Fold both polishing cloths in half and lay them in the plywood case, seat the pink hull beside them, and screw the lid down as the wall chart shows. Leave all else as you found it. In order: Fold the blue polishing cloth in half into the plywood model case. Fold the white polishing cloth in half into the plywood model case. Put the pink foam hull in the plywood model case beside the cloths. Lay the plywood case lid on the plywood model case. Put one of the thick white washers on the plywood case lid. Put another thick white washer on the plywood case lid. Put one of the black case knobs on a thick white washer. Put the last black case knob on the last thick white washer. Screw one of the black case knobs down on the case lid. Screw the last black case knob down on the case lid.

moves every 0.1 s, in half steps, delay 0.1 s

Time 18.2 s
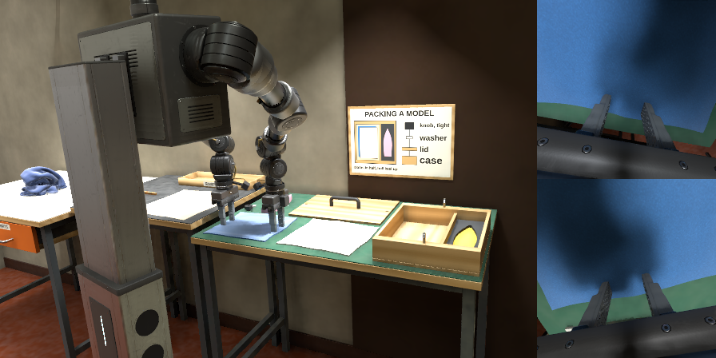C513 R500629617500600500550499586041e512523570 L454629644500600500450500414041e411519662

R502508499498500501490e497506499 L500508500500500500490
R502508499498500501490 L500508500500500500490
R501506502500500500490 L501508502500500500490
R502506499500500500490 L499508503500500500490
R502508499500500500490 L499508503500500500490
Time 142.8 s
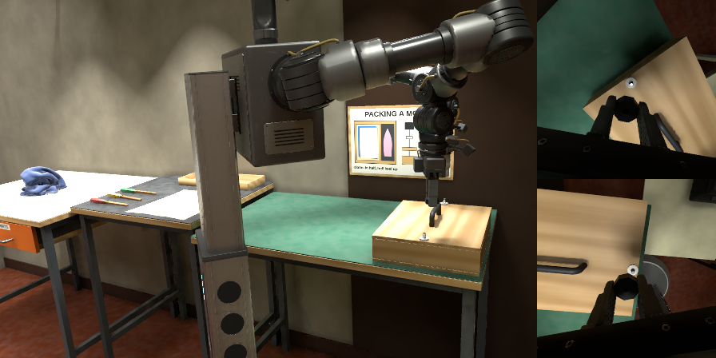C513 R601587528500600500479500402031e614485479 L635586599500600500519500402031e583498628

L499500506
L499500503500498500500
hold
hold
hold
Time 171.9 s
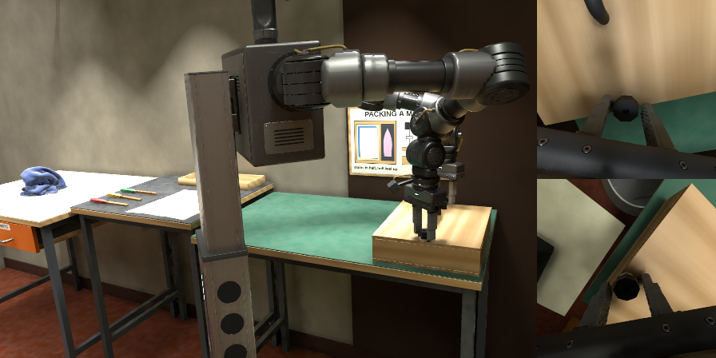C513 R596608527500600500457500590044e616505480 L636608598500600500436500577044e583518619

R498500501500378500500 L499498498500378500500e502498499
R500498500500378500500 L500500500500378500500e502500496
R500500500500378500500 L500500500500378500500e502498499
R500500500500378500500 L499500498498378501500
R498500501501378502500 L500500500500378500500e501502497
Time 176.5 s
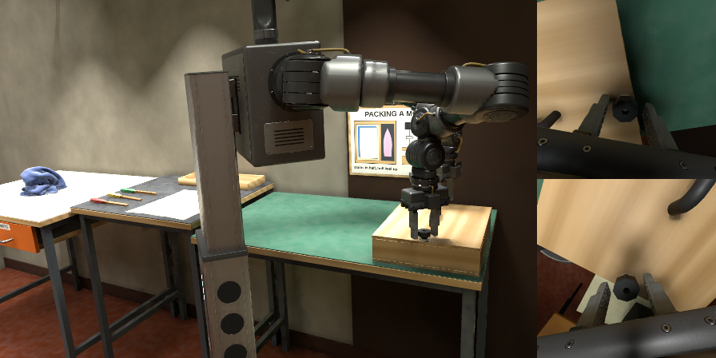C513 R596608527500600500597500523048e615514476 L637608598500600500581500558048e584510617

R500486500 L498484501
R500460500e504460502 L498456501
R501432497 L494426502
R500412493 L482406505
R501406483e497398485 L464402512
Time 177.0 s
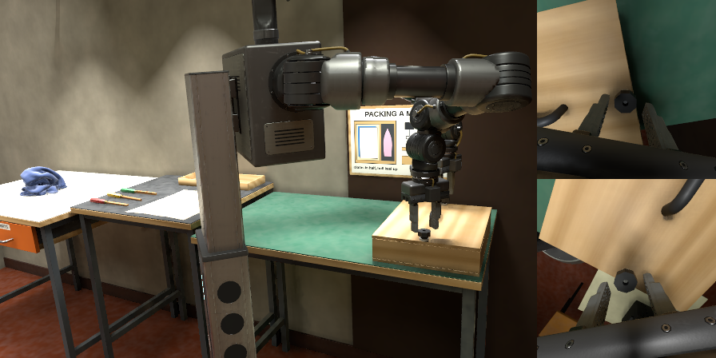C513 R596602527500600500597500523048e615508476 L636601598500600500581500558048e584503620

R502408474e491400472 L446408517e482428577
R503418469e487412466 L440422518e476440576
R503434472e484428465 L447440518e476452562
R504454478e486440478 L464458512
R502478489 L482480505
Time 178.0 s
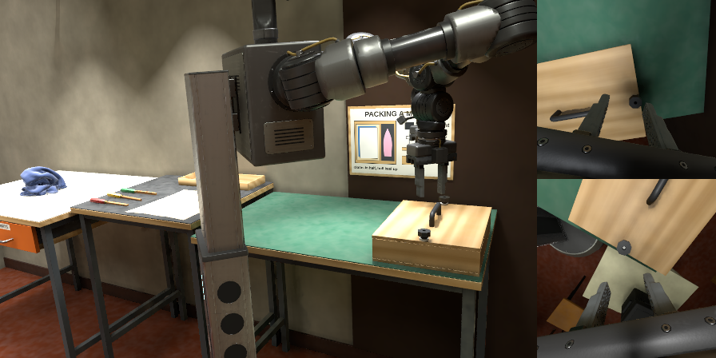C513 R597578520500600500597500523048e612482468 L623578603500600500581500558048e579484639

R498498501 L497500499
hold
hold
hold
hold
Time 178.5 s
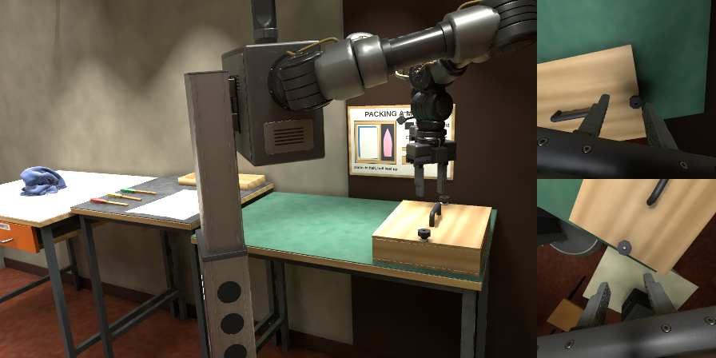C513 R597578520500600500597500523048e612482468 L622578603500600500581500558048e579484639

hold
hold
hold
hold
hold
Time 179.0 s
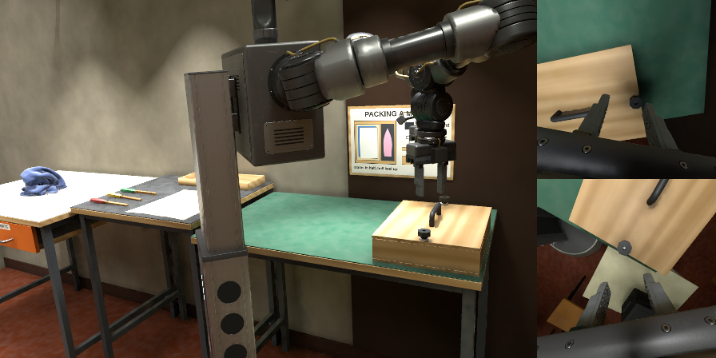C513 R597578520500600500597500523048e612482468 L622578603500600500581500558048e579484639

done
